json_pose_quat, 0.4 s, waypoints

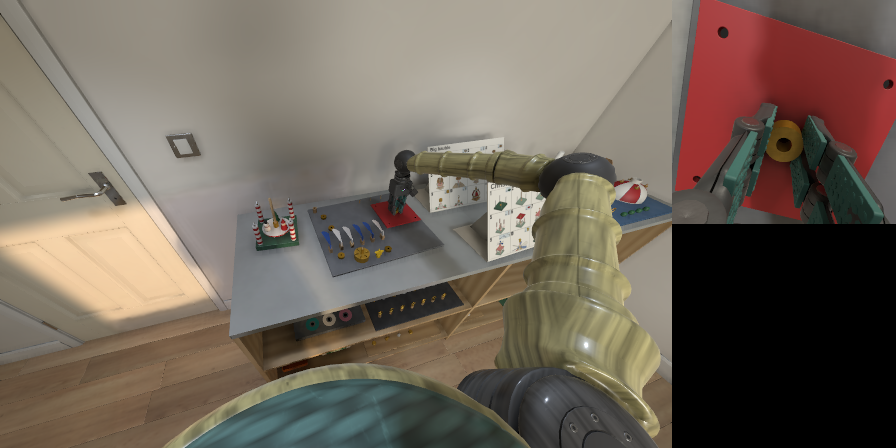R 788 -570 847, -1 -1 -100, 4 100 -1, 25. Base. Head -21 42. Camera 129 -31 1488, 69 -26 -68, -35 -94 0
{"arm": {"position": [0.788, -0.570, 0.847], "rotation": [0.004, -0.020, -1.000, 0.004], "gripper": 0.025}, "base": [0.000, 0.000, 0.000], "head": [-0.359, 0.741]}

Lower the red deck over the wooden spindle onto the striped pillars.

{"arm": {"position": [0.798, -0.518, 0.913], "rotation": [0.005, 0.165, -0.986, 0.001], "gripper": 0.017}}
